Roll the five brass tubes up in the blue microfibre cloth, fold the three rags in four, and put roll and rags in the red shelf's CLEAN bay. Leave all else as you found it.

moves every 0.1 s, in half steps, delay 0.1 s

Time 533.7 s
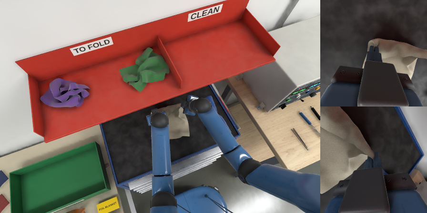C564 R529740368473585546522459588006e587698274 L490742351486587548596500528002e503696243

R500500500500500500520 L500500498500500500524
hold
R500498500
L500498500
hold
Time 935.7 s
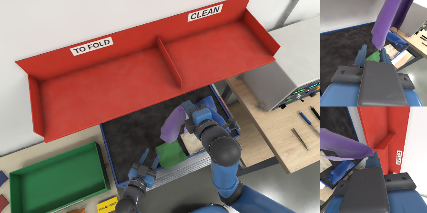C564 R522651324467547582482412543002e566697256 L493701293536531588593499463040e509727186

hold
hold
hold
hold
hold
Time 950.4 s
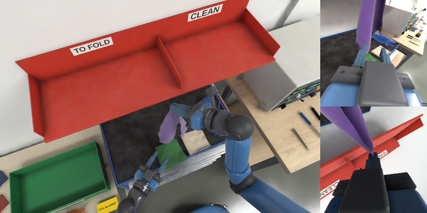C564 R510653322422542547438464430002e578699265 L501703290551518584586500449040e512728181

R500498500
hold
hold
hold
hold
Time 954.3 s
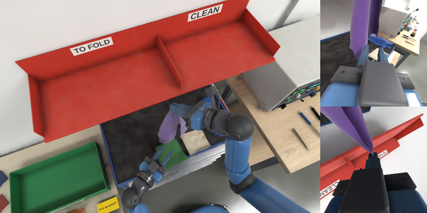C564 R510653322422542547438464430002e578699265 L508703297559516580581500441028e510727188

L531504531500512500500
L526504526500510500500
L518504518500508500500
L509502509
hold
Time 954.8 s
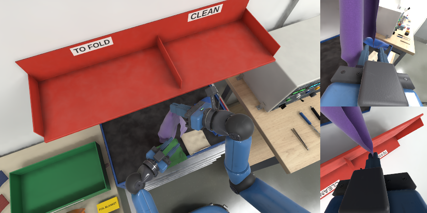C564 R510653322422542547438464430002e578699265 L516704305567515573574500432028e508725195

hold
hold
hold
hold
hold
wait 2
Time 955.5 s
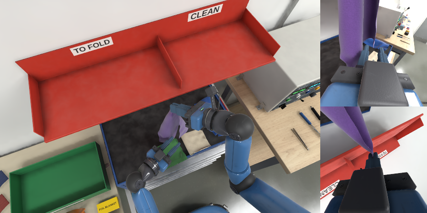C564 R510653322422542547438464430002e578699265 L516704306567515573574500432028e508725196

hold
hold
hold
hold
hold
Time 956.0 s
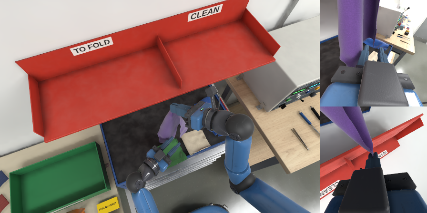C564 R510653322422542547438464430002e578699265 L516704306567515573574500432028e508725196

hold
hold
hold
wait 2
L504500504
L511502509
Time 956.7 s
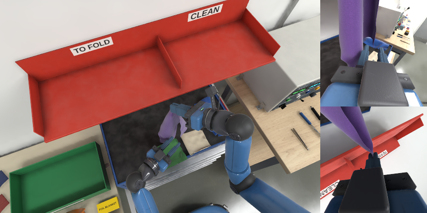C564 R510653322422542547438464430002e578699265 L516704306567515573574500432028e508725196

L515502513
L517504515
L518504517
L518504517
L518504517
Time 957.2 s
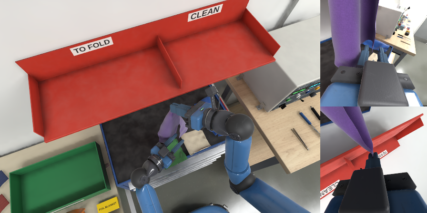C564 R510653322422542547438464430002e578699265 L521705310567515573574500432028e509724197

L518504517
L515502513
L511502509500500502500
L507502505
hold
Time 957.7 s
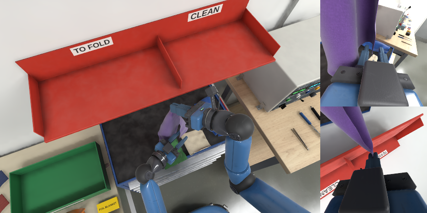C564 R510653322422542547438464430002e578699265 L524706314567516573574500432028e509724200

hold
hold
hold
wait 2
L502500502500500500493
L505500506
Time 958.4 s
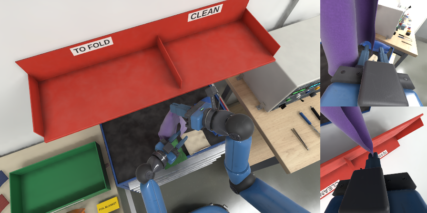C564 R510653322422542547438464430002e578699265 L524706314567516573574500432028e509724200

L505500508
L503500506
L500500504500500500493
L500500500500500500493
L500498500500500500493
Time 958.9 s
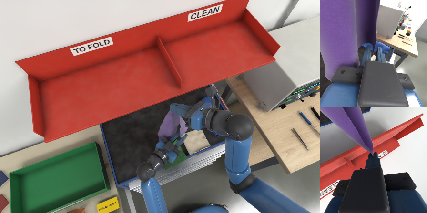C564 R510653322422542547438464430002e578699265 L525707315567516573573500432018e509723201

L500498500500500500494
L500500500500500500496
L500500498500500500497
hold
hold
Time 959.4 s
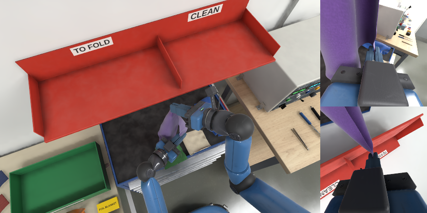C564 R510653322422542547438464430002e578699265 L525706315567516573573500432006e509723201

hold
hold
hold
hold
hold
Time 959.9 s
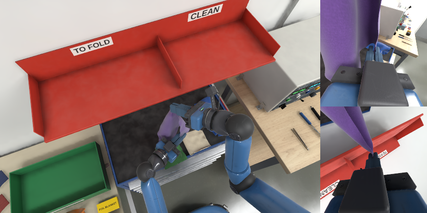C564 R510653322422542547438464430002e578699265 L525706315567516573573500432006e509723201

hold
hold
hold
hold
hold
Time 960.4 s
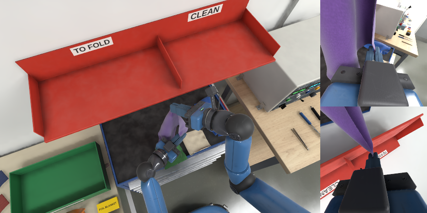C564 R510653322422542547438464430002e578699265 L525706315567516572573500432006e509723201

hold
hold
hold
hold
hold
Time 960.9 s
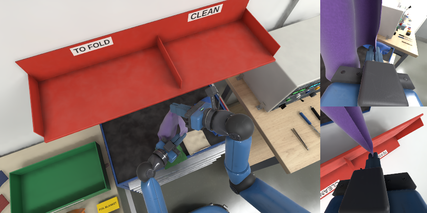C564 R510653322422542547438464430002e578699265 L525706315567516572573500432006e509723201

hold
hold
hold
hold
hold
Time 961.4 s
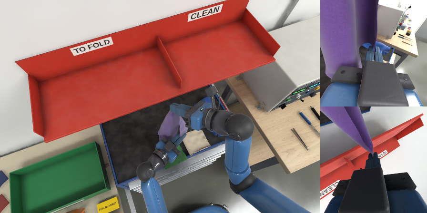C564 R510653322422542547438464430002e578699265 L525706315567516573573500432006e509723201

hold
hold
hold
hold
hold
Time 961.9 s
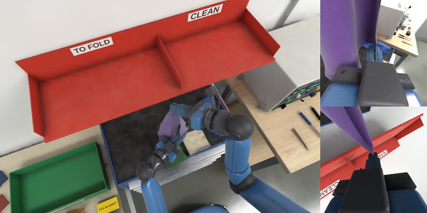C564 R510653322422542547438464430002e578699265 L525706315567516573573500432006e509723201

hold
hold
hold
hold
hold
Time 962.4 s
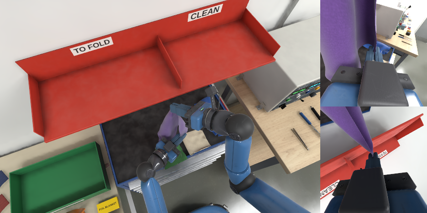C564 R510653322422542547438464430002e578699265 L525706315567516572573500432006e509723201

hold
hold
hold
hold
hold
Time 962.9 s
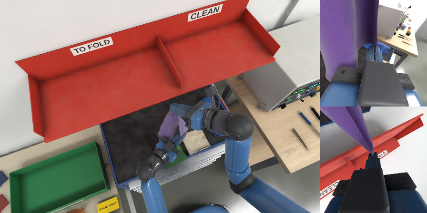C564 R510653322422542547438464430002e578699265 L525706315567516573573500432006e509723201

hold
hold
hold
hold
hold
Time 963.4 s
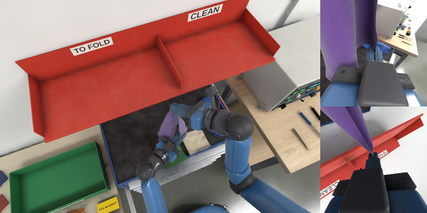C564 R510653322422542547438464430002e578699265 L525706315567516573573500432006e509723201

hold
hold
hold
hold
hold
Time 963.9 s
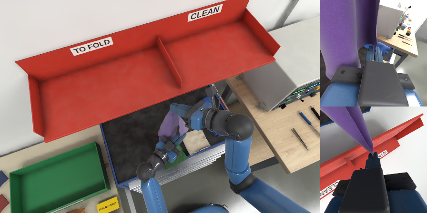C564 R510653322422542547438464430002e578699265 L525706315567516573573500432006e509723201

hold
hold
hold
hold
hold
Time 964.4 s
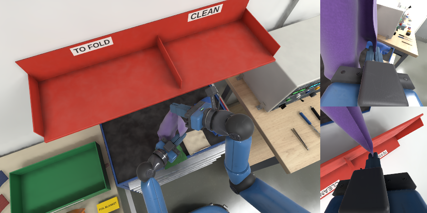C564 R510653322422542547438464430002e578699265 L525706315567516573573500432006e509723201

hold
hold
hold
hold
hold
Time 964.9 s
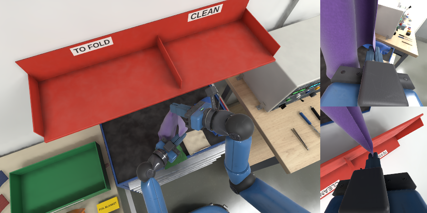C564 R510653322422542547438464430002e578699265 L525706315567516573573500432006e509723201

hold
hold
hold
hold
hold
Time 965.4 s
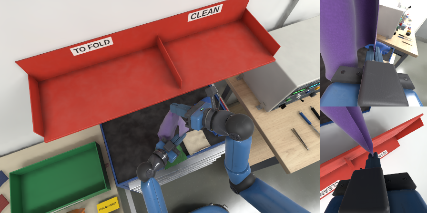C564 R510653322422542547438464430002e578699265 L525706315567516573573500432006e509723201

hold
hold
hold
hold
hold
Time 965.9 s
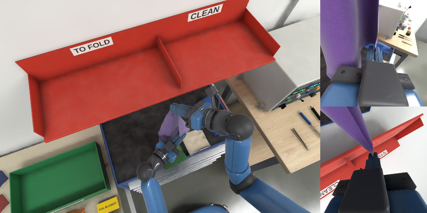C564 R510653322422542547438464430002e578699265 L525706315567516573573500432006e509723201

hold
hold
hold
hold
hold
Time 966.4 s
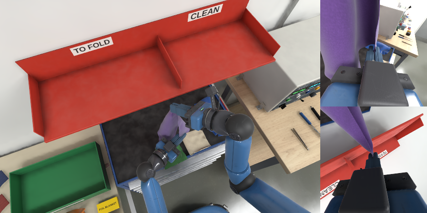C564 R510653322422542547438464430002e578699265 L525706315567516573573500432006e509723201

hold
R500494496496502502500 L489494493500498504500
R497488494492506505500 L475488486499498510500
R495482492489510507500 L462482477499498516500
R495480488485512509500 L453478472500496520500
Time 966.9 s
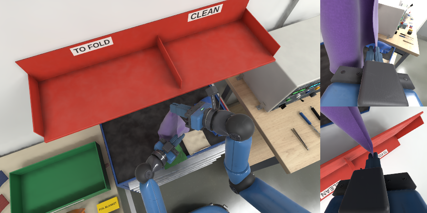C564 R510652321423542547437460433002e578699265 L522705314566518573574503433006e509723201

R497480486485512511500 L451476470500496522500
R497482486485512511500 L451476470500496522500
R497484488485512509500 L451476472500496522500
R495486488485512509500 L449476472500494522500
R495490486485514511500 L449478470500494522500
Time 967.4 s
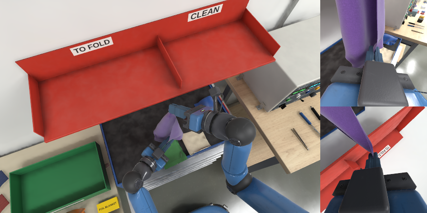C564 R509647318424542550435445447002e574696265 L509699306557531576575518436006e505723200

R495492484485514511500 L449478468500496522500
R494496482483512510500 L449478468500496522500
R494498482483514510500 L449478470500496524500
R494500482483514512500 L449478470500496524500
R494504480483514512500 L449478468500494524500
